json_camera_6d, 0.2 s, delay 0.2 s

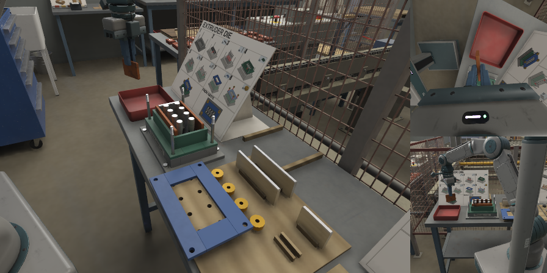R -229 -232 741, -4 82 57, 59 -44 67, 7. Base. Camera 427, 3 -82 -57
{"arm": {"position": [-0.229, -0.232, 0.741], "rotation": [-0.805, -0.361, 0.470, 0.592, -0.443, 0.674], "gripper": 0.007}, "base": [0.000, 0.000, 0.000]}

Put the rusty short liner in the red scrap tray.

{"arm": {"position": [-0.263, -0.192, 0.812], "rotation": [-0.510, -0.507, 0.695, 0.859, -0.266, 0.437], "gripper": 0.000}, "base": [0.000, 0.000, 0.000]}
